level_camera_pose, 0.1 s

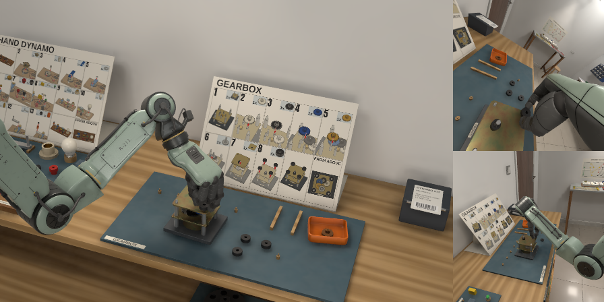R -13 962 1300, 2 100 -1, 80 -2 -59, 10, tips 20 36 148, 21 77 150, 8 54 75, -13 52 67. Camera 1944, 2 53 85, 100 -4 0
R497741575502600499580498441010t500500500i500500500m500500500r500500500

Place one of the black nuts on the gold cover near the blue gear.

R497740575502600499585498447012
